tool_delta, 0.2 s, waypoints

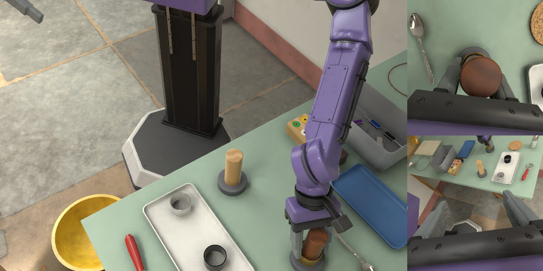R -299 463 722, 75 58 -32, -47 12 -87, 94. L 215 804 351, 8 92 -37, -98 0 -20, 47. Camera 857, 0 78 63, 100 0 0

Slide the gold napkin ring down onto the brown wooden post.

R500500500 L498500504499500502492
